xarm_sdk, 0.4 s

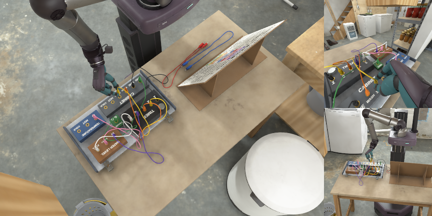R 135 -292 69, 48 32 -82, 52 -85 -2, 1, tips 10 34 124, 16 56 127, 7 45 64, -10 43 57, -22 42 52. Base. Camera 698 -431 1149, -33 20 -92, 63 78 -5
arm.set_servo_cartesian([135.4, -291.7, 68.7, -178.3, -35.2, 30.3])
arm.set_gripper_position(9)
arm.move_thumb(10.3, 34.1, 124.5)
arm.move_index(15.9, 55.5, 126.6)
arm.move_middle(6.5, 44.8, 63.8)
arm.move_ring(-10.5, 42.7, 56.9)
arm.move_little(-22.3, 41.6, 51.9)
base.move(0.0, 0.0, 0.0)

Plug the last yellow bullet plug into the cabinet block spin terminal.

arm.set_servo_cartesian([143.1, -292.3, 65.3, -167.5, -33.5, 24.1])
arm.set_gripper_position(0)
arm.move_thumb(12.5, 45.0, 121.5)
arm.move_index(17.8, 43.6, 122.6)
arm.move_middle(6.6, 44.8, 63.9)
arm.move_ring(-10.0, 43.1, 56.4)
arm.move_little(-21.5, 41.3, 51.6)
base.move(-0.1, 0.0, 0.0)
